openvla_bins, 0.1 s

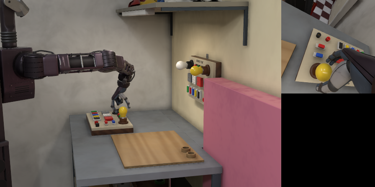R -93 78 2050, 38 92 9, -89 34 29, 57, tips 12 4 104, 20 74 105, 6 74 105, -9 34 55, -18 32 50. Base. Camera 564, -2 -98 -18

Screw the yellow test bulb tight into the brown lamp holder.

128 128 128 126 129 129 115 128 133 128 128 123 128 128 123 128 128 128 128 128 128 128 128 128 128
